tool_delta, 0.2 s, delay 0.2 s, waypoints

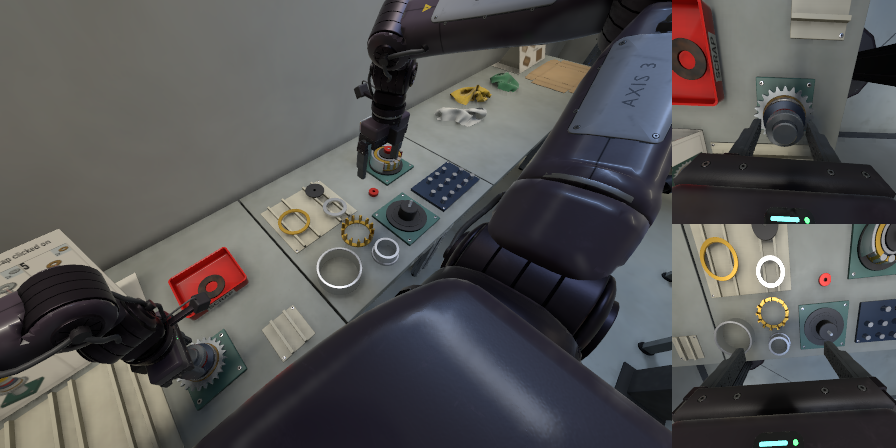R 108 393 500, 0 100 0, 75 0 66, 110. L -293 556 92, 0 100 0, 63 0 -78, 62. Base. Camera 674, 0 79 61, 100 0 0

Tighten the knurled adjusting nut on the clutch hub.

R500499500500500500500 L500500501500500442460 B501500500
